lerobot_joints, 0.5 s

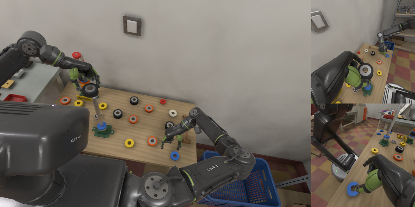R joints 71 64 -96 85 128 -84 -74, 325 -315 72, -50 -3 -86, -7 100 0, 47, tips 15 5 124, 15 89 126, 6 44 74, -10 40 66, -21 40 59. L joints 75 45 -46 112 103 -79 31, 392 73 367, -36 -35 -86, -70 71 0, 32, tips 15 -14 124, 15 -78 125, 6 -45 62, -10 -43 56, -22 -42 51. Torso joints 372. Base. Camera -17 -174 868, 61 -3 -79, 11 -99 13
{"right_j1.pos": 70.8, "right_j2.pos": 63.8, "right_j3.pos": -96.4, "right_j4.pos": 84.5, "right_j5.pos": 128.1, "right_j6.pos": -83.7, "right_j7.pos": -73.8, "right_grip.pos": 49, "right_thumb_x.pos": 15.1, "right_thumb_y.pos": 4.5, "right_thumb_z.pos": 124.4, "right_index_x.pos": 14.5, "right_index_y.pos": 89.1, "right_index_z.pos": 125.6, "right_middle_x.pos": 6.2, "right_middle_y.pos": 43.5, "right_middle_z.pos": 74.4, "right_ring_x.pos": -10.2, "right_ring_y.pos": 40.1, "right_ring_z.pos": 66.1, "right_little_x.pos": -21.4, "right_little_y.pos": 39.6, "right_little_z.pos": 59.2, "left_j1.pos": 74.9, "left_j2.pos": 44.9, "left_j3.pos": -46.1, "left_j4.pos": 112.0, "left_j5.pos": 103.5, "left_j6.pos": -79.4, "left_j7.pos": 31.2, "left_grip.pos": 34, "left_thumb_x.pos": 15.5, "left_thumb_y.pos": -13.9, "left_thumb_z.pos": 124.2, "left_index_x.pos": 15.0, "left_index_y.pos": -77.8, "left_index_z.pos": 125.5, "left_middle_x.pos": 6.4, "left_middle_y.pos": -44.6, "left_middle_z.pos": 62.5, "left_ring_x.pos": -10.3, "left_ring_y.pos": -43.0, "left_ring_z.pos": 55.6, "left_little_x.pos": -22.0, "left_little_y.pos": -42.0, "left_little_z.pos": 51.1, "t1.pos": 372.0, "forward.pos": 0.0, "left.pos": 0.0, "turn_left.pos": 0.0}

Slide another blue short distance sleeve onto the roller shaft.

{"right_j1.pos": 69.0, "right_j2.pos": 64.7, "right_j3.pos": -98.4, "right_j4.pos": 79.5, "right_j5.pos": 127.0, "right_j6.pos": -86.2, "right_j7.pos": -82.7, "right_grip.pos": 49, "right_thumb_x.pos": 14.6, "right_thumb_y.pos": 3.9, "right_thumb_z.pos": 124.2, "right_index_x.pos": 14.6, "right_index_y.pos": 89.0, "right_index_z.pos": 125.6, "right_middle_x.pos": 6.2, "right_middle_y.pos": 44.0, "right_middle_z.pos": 74.1, "right_ring_x.pos": -10.3, "right_ring_y.pos": 40.1, "right_ring_z.pos": 65.6, "right_little_x.pos": -21.1, "right_little_y.pos": 39.6, "right_little_z.pos": 59.3, "left_j1.pos": 75.0, "left_j2.pos": 44.9, "left_j3.pos": -46.0, "left_j4.pos": 112.0, "left_j5.pos": 103.5, "left_j6.pos": -79.4, "left_j7.pos": 31.2, "left_grip.pos": 18, "left_thumb_x.pos": 16.7, "left_thumb_y.pos": -29.0, "left_thumb_z.pos": 122.2, "left_index_x.pos": 16.3, "left_index_y.pos": -63.9, "left_index_z.pos": 123.4, "left_middle_x.pos": 6.4, "left_middle_y.pos": -44.6, "left_middle_z.pos": 62.4, "left_ring_x.pos": -10.6, "left_ring_y.pos": -42.4, "left_ring_z.pos": 55.8, "left_little_x.pos": -21.6, "left_little_y.pos": -42.0, "left_little_z.pos": 51.2, "t1.pos": 370.8, "forward.pos": 0.0, "left.pos": 0.0, "turn_left.pos": 0.0}
